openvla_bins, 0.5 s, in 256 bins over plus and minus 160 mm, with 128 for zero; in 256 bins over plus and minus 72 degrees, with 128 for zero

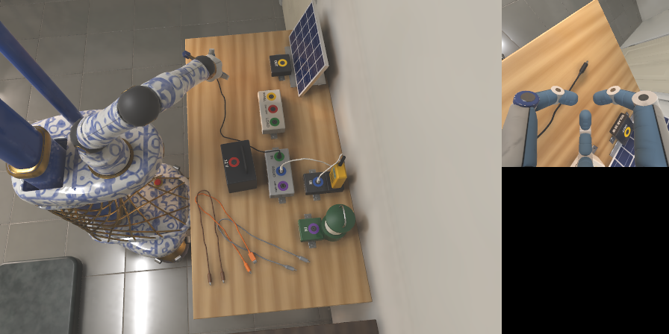R -138 -368 1382, 4 -25 97, 87 -47 -15, 25, tips 0 -20 132, 18 10 133, -18 10 133. Base. Camera 2034, -2 -38 -93

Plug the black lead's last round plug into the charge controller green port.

118 119 166 125 123 114 44 128 128 128 128 128 128 128 128 128 128 128 128
